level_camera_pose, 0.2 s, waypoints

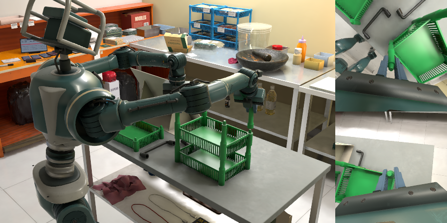R 327 602 1400, 25 82 52, 91 -2 -40, 18. L 31 626 1463, 0 100 -1, 98 -1 -18, 18. Base. Camera 1726, -1 40 92, 100 1 0
R582651600525582552591498460018 L508656616500600499598499482018 B500500500

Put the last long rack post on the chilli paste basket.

R582652600524582552591499460000 L508657616501600499598499482000
